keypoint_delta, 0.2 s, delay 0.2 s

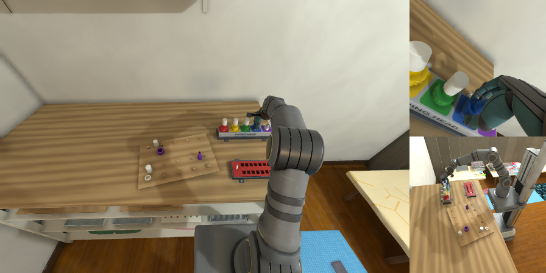R 265 516 583, -1 100 -2, 21 2 98, 27, tips 12 19 104, 20 57 105, 5 58 105. Base. Camera 583, 0 72 70, 100 0 0

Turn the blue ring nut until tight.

R500499498480502540521500469t503518495i498488497m500490497 B500500500
